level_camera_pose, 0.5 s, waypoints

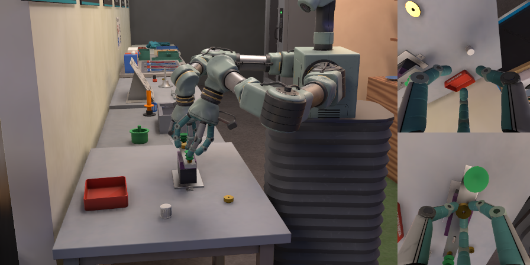R -53 462 1526, -1 99 11, 99 3 -13, 23, tips 0 -20 146, 17 8 147, -17 10 146. L -31 389 1237, -39 92 -8, 12 -4 -99, 54, tips 0 35 147, 30 -17 146, -30 -17 146. Base. Camera 579, 0 27 96, 100 1 0
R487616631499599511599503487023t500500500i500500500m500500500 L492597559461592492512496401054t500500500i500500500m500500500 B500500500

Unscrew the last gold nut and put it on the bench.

R487616631499599511547491588009t500518491i478490487m520488488 B500499500
